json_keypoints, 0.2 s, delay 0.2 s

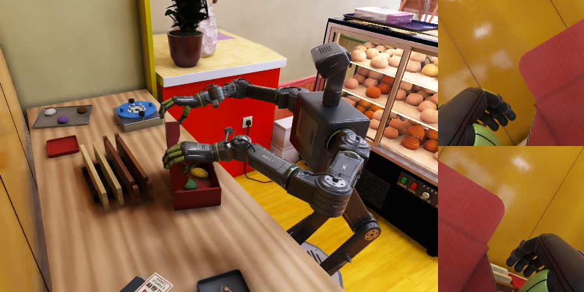R 629 -164 229, 63 17 -76, 77 1 64, 52, tips 17 13 124, 21 80 125, 4 80 125, -12 80 122, -27 82 109. L 628 166 233, 64 -18 -75, -76 1 -65, 52, tips 16 -13 125, 21 -80 125, 4 -80 125, -12 -80 122, -28 -82 109. Base. Camera 663 1006 820, -18 -83 -52, -98 19 3
{"right": {"points": [553.6, -184.4, 319.9, 601.2, -164.3, 205.8, 656.7, -163.6, 251.8], "thumb": [16.7, 12.9, 124.3], "index": [21.0, 79.9, 125.2], "middle": [4.1, 79.9, 124.9], "ring": [-12.4, 80.1, 121.7], "little": [-27.2, 82.3, 109.0]}, "left": {"points": [551.6, 187.4, 322.7, 600.3, 166.2, 209.2, 655.4, 165.6, 256.1], "thumb": [16.1, -12.8, 124.6], "index": [21.1, -80.0, 125.4], "middle": [4.1, -80.3, 125.5], "ring": [-12.4, -80.0, 122.0], "little": [-28.0, -82.1, 109.3]}, "base": [0.0, 0.0, 0.000]}

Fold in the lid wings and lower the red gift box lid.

{"right": {"points": [555.5, -181.9, 318.5, 590.4, -143.1, 204.4, 649.8, -140.7, 246.8], "thumb": [16.8, 12.3, 124.9], "index": [21.0, 80.4, 125.2], "middle": [4.1, 80.0, 124.9], "ring": [-12.4, 79.8, 121.7], "little": [-27.2, 82.5, 109.0]}, "left": {"points": [553.1, 184.0, 320.7, 589.4, 144.2, 207.5, 647.9, 141.9, 250.3], "thumb": [18.0, -12.7, 125.2], "index": [21.0, -80.2, 125.4], "middle": [4.1, -80.4, 125.5], "ring": [-12.4, -80.2, 122.0], "little": [-27.9, -82.2, 109.3]}, "base": [0.0, -0.1, 0.000]}
